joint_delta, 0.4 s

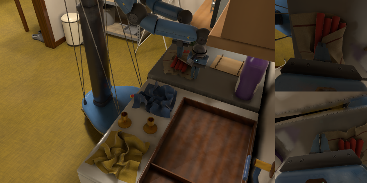R joints -8 30 56 0 -86 -81, 600 -141 880, 0 0 -100, -100 1 0, 7. L joints -28 14 81 0 -95 -62, 471 6 885, 1 0 -100, 100 -1 1, 2. Torso joints 796. Base. Camera 757 -1108 1610, -33 66 -67, 89 45 0

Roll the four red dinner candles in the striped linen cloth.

R501501498500500500497 L500499497501496500503 B500500500
